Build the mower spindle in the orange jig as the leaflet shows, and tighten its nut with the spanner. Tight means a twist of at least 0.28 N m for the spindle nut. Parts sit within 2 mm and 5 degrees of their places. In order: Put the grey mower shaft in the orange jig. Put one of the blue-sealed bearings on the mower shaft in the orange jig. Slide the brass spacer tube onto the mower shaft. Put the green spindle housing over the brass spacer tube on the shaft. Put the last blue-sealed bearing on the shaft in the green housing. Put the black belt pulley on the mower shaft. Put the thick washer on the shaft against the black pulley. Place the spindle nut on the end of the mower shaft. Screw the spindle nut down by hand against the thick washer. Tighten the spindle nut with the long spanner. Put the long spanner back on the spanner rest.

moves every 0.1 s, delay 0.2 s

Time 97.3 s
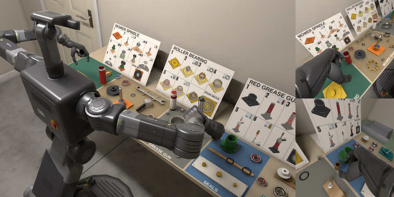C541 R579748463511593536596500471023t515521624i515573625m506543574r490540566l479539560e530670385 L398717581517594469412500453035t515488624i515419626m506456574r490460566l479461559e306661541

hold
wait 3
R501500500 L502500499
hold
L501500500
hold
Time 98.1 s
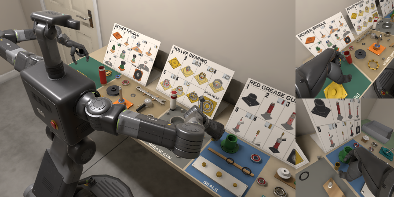C541 R579748463511593536596500471023t515521624i515573625m506543574r490540566l479539560e530670385 L398717581516594469412499453035t515488624i515419626m506456574r490460566l479461559e306661541

hold
R501502500
R502504502
R504507504
R505510506
R505512506
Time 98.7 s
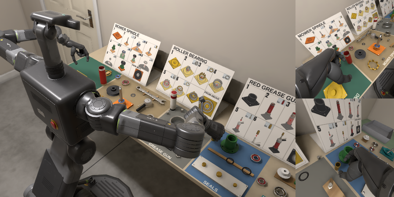C541 R580750464511593536596500471023t515521624i515573625m506543574r490540566l479539560e530670387 L398717581516594469412499453035t515488624i515419626m506456574r490460566l479461559e306661541

R505513507
R504511507
R502509506t500502500i500498500
R501505503500499500500t500504500i500496500
R500502502t500504500
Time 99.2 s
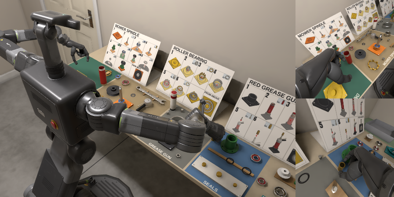C541 R582756468511593536596500471022t515521624i515573625m506543574r490540566l479539560e533672393 L398717581516594469412499453035t515488624i515419626m506456574r490460566l479461559e306661541

Rt500504500i500496500
R500500500t500503500i500496500
Rt500503500
R501500500500501500500t499503500i499496500
R501499500t500503500i500496500
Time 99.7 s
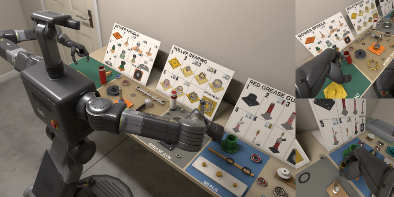C541 R582757468511593536596500472014t516526624i516567625m506543574r490540566l479539560e533672393 L398717581516594469412499453035t515488624i515419626m506456574r490460566l479461559e306661541

R500499500t500503500i500496500
Rt500503500i500501500
Rt500502499i500497499
Rt501506499i501493498m500500498r500500498l500500498
Rt501509498i502488497m500500497r500500497l501500497
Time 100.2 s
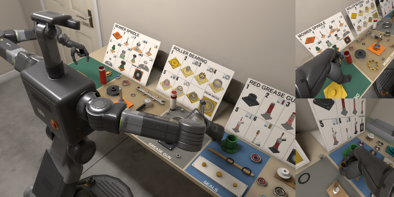C541 R582757468511593536596500471011t515529624i515565626m506543574r490540566l479539560e533672394 L398717581516594469412499453035t515488624i515419626m506456574r490460566l479461559e306661541

Rt501510497m500500497
R500498500t501511497i501489497m500500497r500500497l501501497
R500495500m500500497r500500497
R498489501m500500497l501500498
R495484503500499500500m500500497r500500497l500500498
